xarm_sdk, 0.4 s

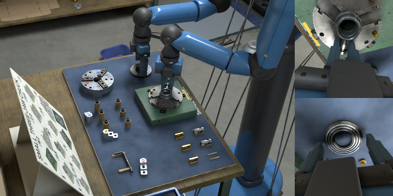R 363 -207 44, 0 0 -100, -18 -98 0, 94. L 329 -19 76, 0 0 -100, 87 -50 0, 19. Base. Camera 933 1249 1250, -29 -69 -66, -93 35 4
right.set_servo_cartesian([362.7, -206.6, 44.2, 179.9, 0.1, -10.5])
right.set_gripper_position(850)
left.set_servo_cartesian([329.4, -18.7, 76.0, 180.0, 0.2, 60.1])
left.set_gripper_position(175)
base.move(0.0, 0.0, 0.0)

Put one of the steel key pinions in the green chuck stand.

right.set_servo_cartesian([362.7, -206.4, 44.4, 179.9, 0.0, -10.5])
left.set_servo_cartesian([329.1, -18.2, 75.0, 180.0, 0.3, 60.1])
left.set_gripper_position(310)
base.move(0.0, 0.1, 0.0)
